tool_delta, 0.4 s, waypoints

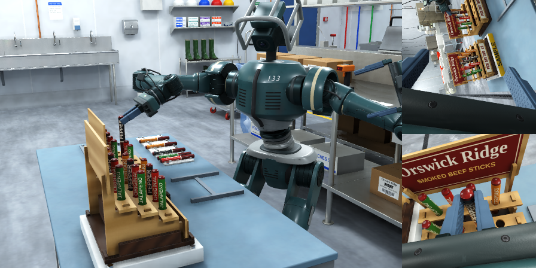R -267 325 1395, -79 50 -35, -41 0 91, 17. L 436 200 1123, -89 34 31, 23 91 -35, 110. Base. Camera 567, 0 26 97, 100 2 0

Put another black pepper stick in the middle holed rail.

R465500520500501500496 L500500500 B500500500
